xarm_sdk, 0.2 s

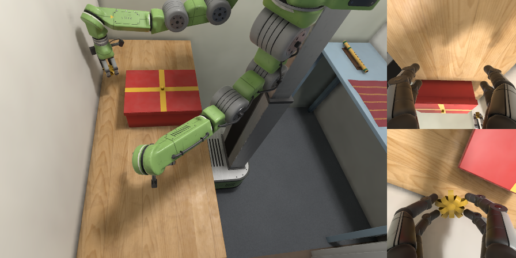R 632 -131 143, 0 0 -100, -41 91 0, 51, tips 19 -33 146, 18 34 146, -18 32 146, -18 -33 146. L 433 335 130, 0 -43 -90, 100 0 0, 125, tips 18 71 147, 18 -70 147, -18 -70 147, -18 70 147. Base. Camera 398 689 894, -14 -52 -84, -99 11 10
right.set_servo_cartesian([631.6, -131.1, 142.9, 179.8, 0.0, -155.9])
right.set_gripper_position(342)
right.move_thumb(19.0, -33.1, 146.1)
right.move_index(18.4, 33.6, 146.1)
right.move_middle(-18.4, 32.4, 146.0)
right.move_ring(-18.4, -32.6, 146.0)
left.set_servo_cartesian([432.8, 335.4, 129.7, -179.8, 25.4, 90.0])
left.set_gripper_position(842)
left.move_thumb(18.4, 70.6, 146.7)
left.move_index(18.4, -70.3, 147.2)
left.move_middle(-18.4, -70.3, 146.7)
left.move_ring(-18.4, 70.1, 147.0)
base.move(0.0, 0.0, 0.0)

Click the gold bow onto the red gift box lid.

right.set_servo_cartesian([622.3, -129.1, 158.8, 179.9, -0.1, -163.2])
right.set_gripper_position(244)
right.move_thumb(18.6, -17.6, 142.3)
right.move_index(18.4, 11.3, 140.2)
right.move_middle(-18.4, 10.1, 140.0)
right.move_ring(-18.4, -10.1, 140.0)
left.set_servo_cartesian([432.7, 335.5, 129.7, -179.8, 25.3, 90.0])
left.set_gripper_position(838)
left.move_thumb(18.4, 70.1, 146.8)
left.move_index(18.4, -70.2, 147.3)
left.move_middle(-18.4, -70.2, 146.8)
left.move_ring(-18.4, 70.0, 147.1)
base.move(-0.1, 0.2, 0.0)
